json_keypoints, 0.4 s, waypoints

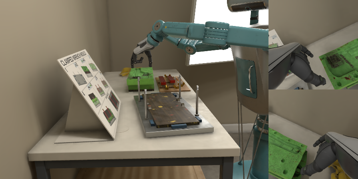R 651 -505 961, 4 34 -94, 99 -15 -1, 54, tips 15 0 125, 15 93 126, 6 44 74. L 691 -48 960, -2 -34 -94, -100 2 1, 53, tips 15 -1 125, 15 -94 125, 6 -44 74. Base. Camera 764 1198 1136, -2 -97 -24, -100 4 -5
{"right": {"points": [646.7, -545.1, 1073.6, 615.1, -499.1, 961.2, 687.8, -510.1, 960.3], "thumb": [15.2, -0.1, 124.7], "index": [15.1, 93.3, 125.6], "middle": [6.1, 43.5, 74.2]}, "left": {"points": [692.8, -7.1, 1072.2, 654.3, -47.5, 959.9, 727.3, -49.1, 959.2], "thumb": [15.3, -0.6, 124.6], "index": [15.1, -93.6, 125.5], "middle": [6.2, -43.6, 74.2]}, "base": [0.0, 0.0, 0.000]}

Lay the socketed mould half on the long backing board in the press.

{"right": {"points": [646.5, -539.3, 1004.3, 615.1, -493.3, 891.9, 687.5, -504.2, 891.1], "thumb": [15.2, -0.2, 124.6], "index": [15.2, 93.4, 125.6], "middle": [6.2, 43.6, 73.8]}, "left": {"points": [692.0, -12.2, 1002.6, 653.2, -52.6, 890.3, 726.7, -54.2, 889.6], "thumb": [15.1, 0.2, 124.6], "index": [15.1, -93.8, 125.5], "middle": [6.3, -43.7, 74.4]}, "base": [0.1, -0.2, 0.000]}
